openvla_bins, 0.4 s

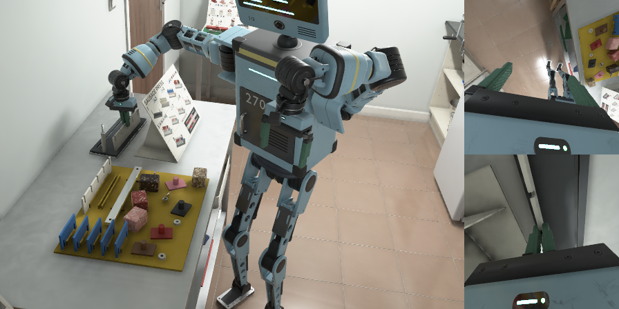R -468 -138 2114, 3 85 53, -98 -9 20, 6. L 127 -6 1191, -7 84 54, -73 -41 54, 110. Base. Camera 1130, 7 -84 -54

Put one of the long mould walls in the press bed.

132 130 128 131 119 142 0 128 128 128 128 128 128 255 128 128 128
